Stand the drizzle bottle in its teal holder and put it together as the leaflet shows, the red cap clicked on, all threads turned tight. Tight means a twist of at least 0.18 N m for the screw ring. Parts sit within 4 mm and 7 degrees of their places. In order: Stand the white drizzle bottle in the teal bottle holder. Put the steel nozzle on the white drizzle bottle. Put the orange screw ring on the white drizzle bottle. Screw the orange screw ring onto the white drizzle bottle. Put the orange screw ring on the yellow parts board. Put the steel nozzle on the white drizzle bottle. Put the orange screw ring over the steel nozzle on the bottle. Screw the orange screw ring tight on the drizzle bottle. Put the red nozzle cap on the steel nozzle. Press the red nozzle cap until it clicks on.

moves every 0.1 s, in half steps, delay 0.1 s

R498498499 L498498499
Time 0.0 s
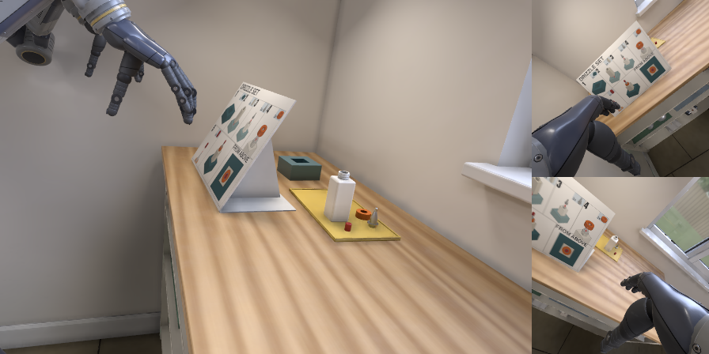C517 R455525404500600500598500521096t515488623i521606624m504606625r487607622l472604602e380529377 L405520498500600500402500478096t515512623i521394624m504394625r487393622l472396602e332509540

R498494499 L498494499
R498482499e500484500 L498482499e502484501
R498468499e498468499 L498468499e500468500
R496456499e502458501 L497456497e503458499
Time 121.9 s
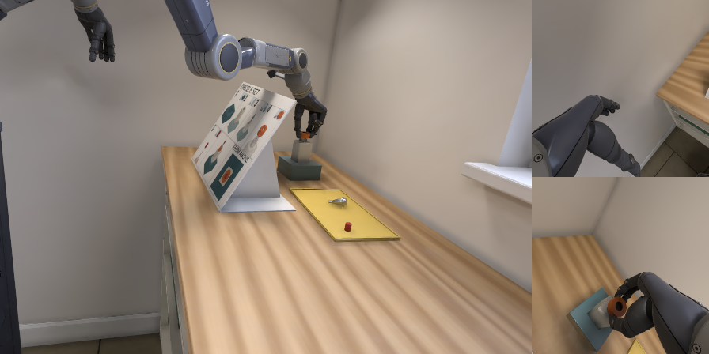C517 R537550536500600500564500577029t516524624i524569625m506567625r491540560l479539554e475500452 L385512530500600500498500400096t515512623i521394624m504394625r487393622l472396602e315497501

R499498498502418501500
R499498498502424501500
R499498498500430500500t499513497r499501499l500501499
R499498498500438500500t499509498i500494499m500496499
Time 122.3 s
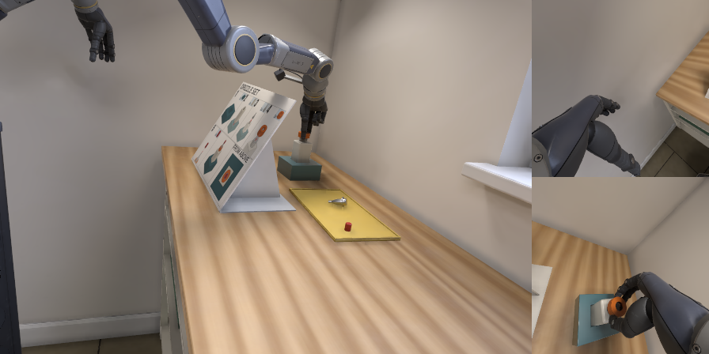C517 R537550536500600500516500599029t516524624i524569625m506567625r491541557l479539553e483495454 L385512530500600500498500400096t515512623i521394624m504394625r487393622l472396602e315497501

R499496498500458500500t500503500i500498500m500499500r501500500l501500500
Rt500499500i500501500m500501500r501499500l500499501
R497498497500514500500t500498500i500502500m500502500
R497498495500540500500t500497500i500504500m500503500
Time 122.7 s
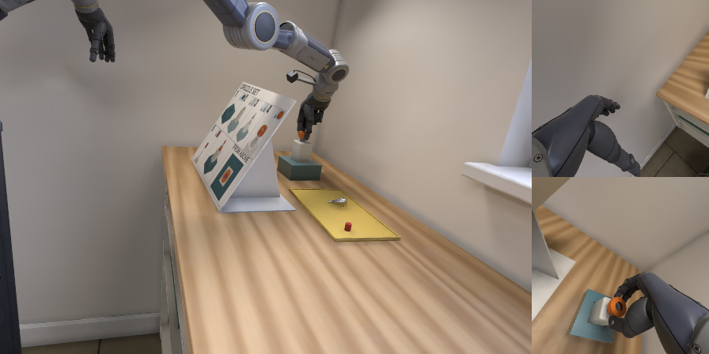C517 R537550536500600500485500599031t516523625i524569626m506568625r491541557l479540552e490484458 L385512530500600500498500400096t515512623i521394624m504394625r487393622l472396602e315497501

R495498497500550500500t500496500i500505500m500505500r500500501
R496498499500558500500m500505500r499500503l500500502
R498498499500572500500t499498500r499499504l500501504e449542491
R498498499500582500500r499500506l500500504
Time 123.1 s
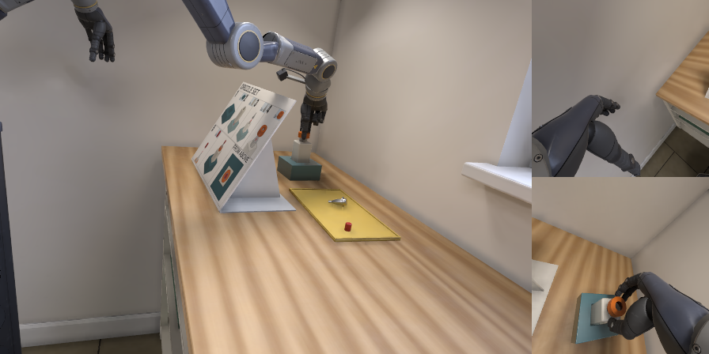C517 R537550536500600500521500598040t516519624i524575626m506574625r491540558l478539553e482496453 L385512530500600500498500400096t515512623i521394624m504394625r487393622l472396602e315497501

R499498498500584500500
R499498498500586500500r500501503l500500502
R498500499500588500500r500500502
R498500499500588500500t500505500i500495500m500496500r500500502l501500502
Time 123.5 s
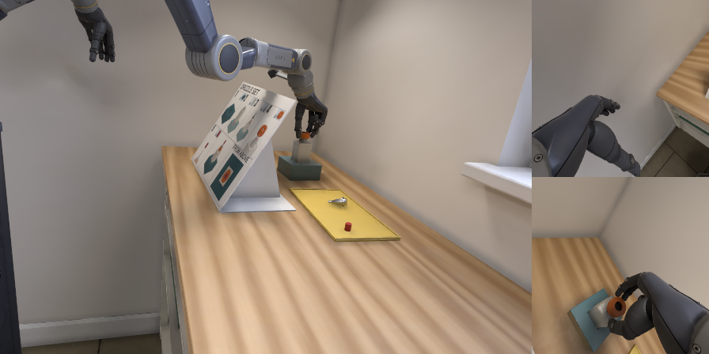C517 R537550536499600500575500567042t515518624i524575626m506575625r490540564l478539558e472501454 L385512530500600500498500400096t515512623i521394624m504394625r487393622l472396602e315497501

R501498498498590499500i500494500m500495500
R501498498498588499500t500505500i500494500m500495500
R499496498498560499500t500505500i500495500m500495500
R499496498500526500500t500502500i500498500m500499500
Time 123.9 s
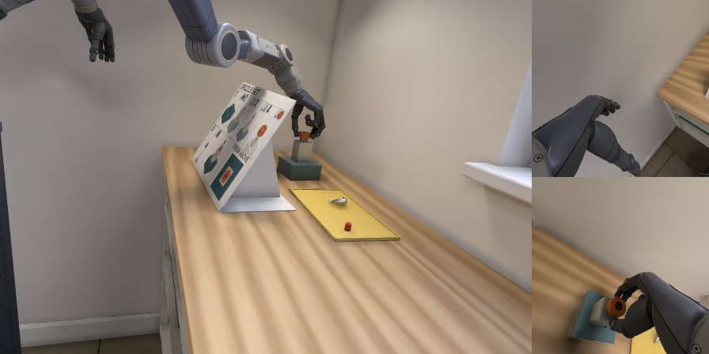C517 R537550536500600500600500506033t515522625i524570626m506570625r490540566l479539559e471493465 L385512530500600500498500400096t515512623i521394624m504394625r487393622l472396602e315497501

R499498496500498500500t502506499i499496499m500499499r500500499l500500499
R499498496500474500500t503511497i499494498m500497498r500500497l500500497
R499498496500442500500
R499498496500418500500t501511497i499492498m500495499r500500497l501500497
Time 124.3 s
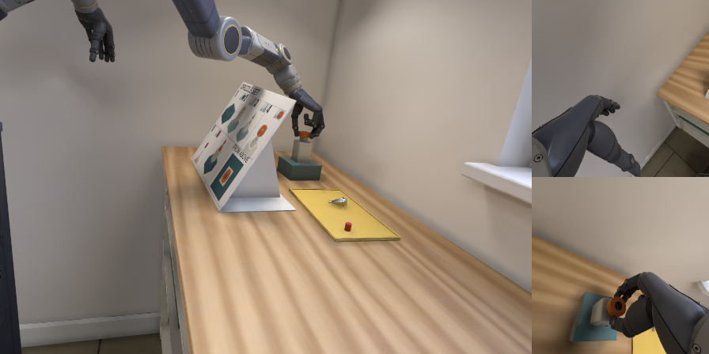C517 R537550536500600500600500504029t515524624i524569626m506568624r490540565l479539558e471492465 L385512530500600500498500400096t515512623i521394624m504394625r487393622l472396602e315497501

R499498496500412500500t500511498i499491498r500500497
R499498498500414500500t500512497i499490498l501501498
R499498498500416500500r500500497l500500498
R501498498502416501500t500513497i499491498l500500498
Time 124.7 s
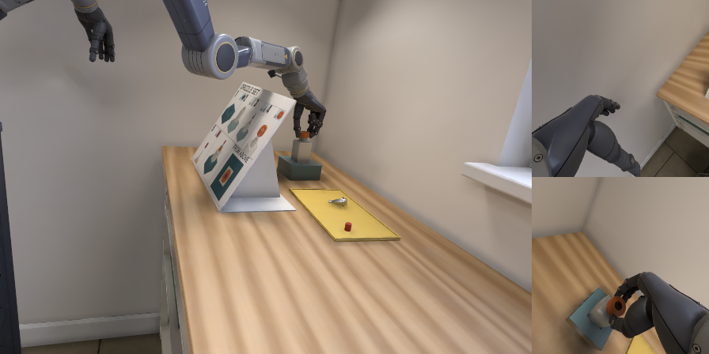C517 R537550536500600500578500562028t516524624i524569625m506567625r490540561l479540555e471501455 L385512530500600500498500400096t515512623i521394624m504394625r487393622l472396602e315497501

R499498498502416501500r500501497l500500498
R498498499500420500500e560464499
R499498498500426500500
R502500494500430500500r500501498l500501499
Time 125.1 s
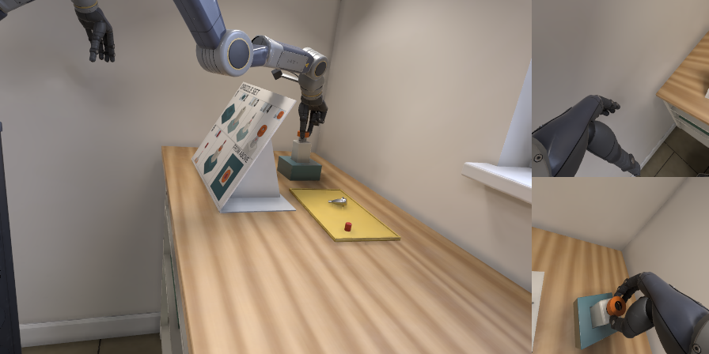C517 R537550536500600500527500596028t515525624i525569625m506567625r490541558l479540553e480497453 L385512530500600500498500400096t515512623i521394624m504394625r487393622l472396602e315497501

R499498498500442500500
R497496497500468500500
Rt501511498i498492498m500497499r499501499l500501499
Rt501509499i498493499m500498500
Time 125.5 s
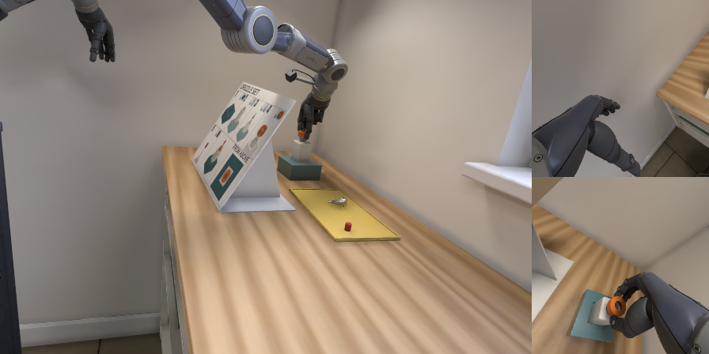C517 R538550536500600500487500599028t515525624i525568625m506567625r490542556l478541552e490485458 L385512530500600500498500400096t515512623i521394624m504394625r487393622l472396602e315497501

Rr500501499
R499496498t501509498m500498499
R499494498r500501500
R499488498
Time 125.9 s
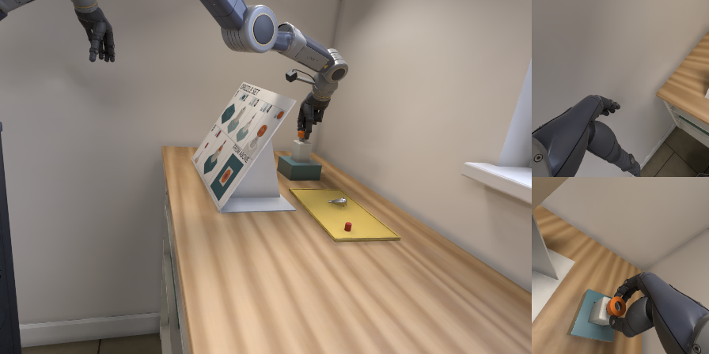C517 R537550536500600500487500599029t515524625i524569626m506567625r490543556l478542551e490485458 L385512530500600500498500400096t515512623i521394624m504394625r487393622l472396602e315497501

R497482497
R497480497
R497488497
hold
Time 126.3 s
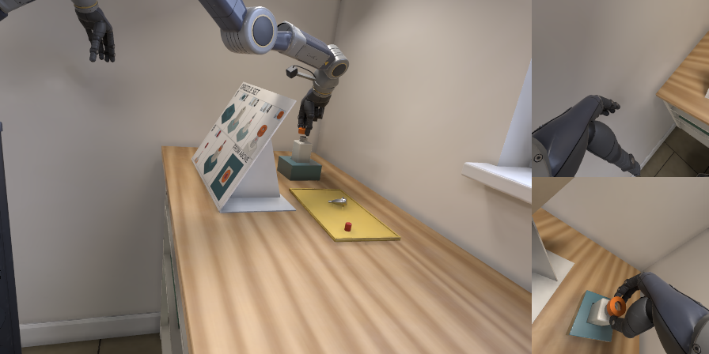C517 R537547536500600500487500599029t515524624i524569626m506567625r490543556l478542551e489486457 L385512530500600500498500400096t515512623i521394624m504394625r487393622l472396602e315497501

hold
hold
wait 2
R498496499
hold
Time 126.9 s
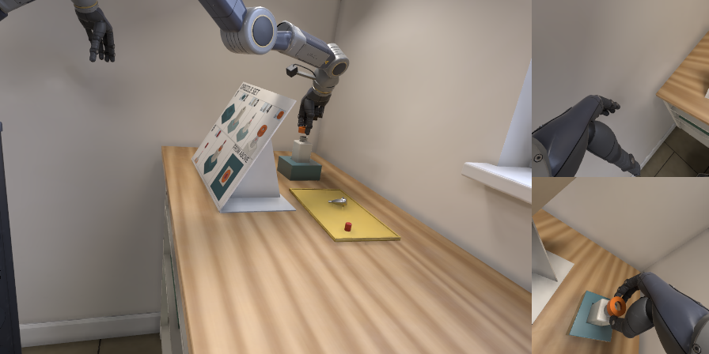C517 R537547536500600500487500599029t515524624i524569626m506567625r490543556l478542551e489486457 L385512530500600500498500400096t515512623i521394624m504394625r487393622l472396602e315497501

R499498498
hold
hold
R503478490
R509462482
